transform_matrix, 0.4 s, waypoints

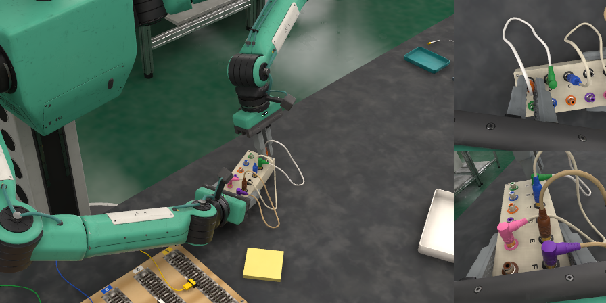R 509 127 22, -27 90 -34, 96 28 0, 70. L 499 224 69, 25 2 -97, -3 -100 -3, 9. Camera 1299 -753 1103, -53 56 -63, 73 68 0
right matrix: -0.097 0.959 -0.268 0.509 0.322 0.285 0.903 0.127 0.942 0.001 -0.337 0.022; gripper: 0.070
left matrix: 0.968 -0.029 0.250 0.499 -0.036 -0.999 0.025 0.224 0.249 -0.033 -0.968 0.069; gripper: 0.009

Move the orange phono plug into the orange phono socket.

right matrix: -0.095 0.961 -0.260 0.508 0.332 0.277 0.901 0.127 0.938 -0.001 -0.346 0.009; gripper: 0.060
left matrix: 0.931 0.276 0.241 0.499 0.257 -0.961 0.106 0.224 0.261 -0.037 -0.965 0.072; gripper: 0.000
